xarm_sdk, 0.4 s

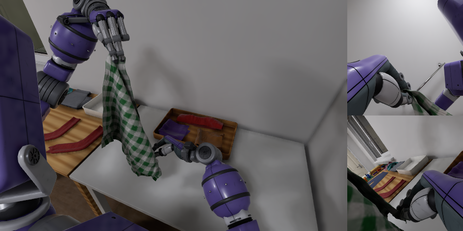R 446 -44 948, -53 74 -41, 81 58 0, 0, tips 13 40 126, 23 48 125, 5 50 126, -10 43 55. L 409 -26 1322, -33 -52 -79, 42 67 -61, 0, tips 15 -39 125, 23 -49 125, 8 -49 126, -10 -43 56. Base. Camera 84 -318 1468, 71 34 -61, 41 -91 -3
right.set_servo_cartesian([445.7, -44.5, 948.5, 179.5, -65.8, 126.1])
right.set_gripper_position(0)
right.move_thumb(13.4, 39.5, 125.5)
right.move_index(23.0, 48.3, 125.0)
right.move_middle(5.0, 50.0, 125.8)
right.move_ring(-10.0, 42.8, 55.4)
left.set_servo_cartesian([408.9, -25.6, 1321.7, -142.2, -0.1, 148.0])
left.set_gripper_position(0)
left.move_thumb(14.6, -39.3, 125.3)
left.move_index(23.2, -49.1, 125.2)
left.move_middle(8.3, -49.2, 126.3)
left.move_ring(-10.2, -42.9, 55.7)
base.move(0.0, 0.0, 0.0)

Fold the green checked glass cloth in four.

right.set_servo_cartesian([453.0, -47.6, 954.1, 179.3, -64.5, 126.0])
right.move_thumb(16.7, 61.7, 117.1)
right.move_index(20.2, 38.3, 121.4)
right.move_middle(5.0, 41.0, 120.7)
right.move_ring(-10.0, 42.0, 56.0)
left.set_servo_cartesian([411.2, -21.3, 1321.6, -142.2, -0.1, 148.3])
left.move_thumb(17.1, -61.3, 116.9)
left.move_index(21.5, -42.0, 121.4)
left.move_middle(5.4, -38.2, 120.2)
left.move_ring(-10.1, -42.1, 56.3)
base.move(0.2, 0.0, 0.0)
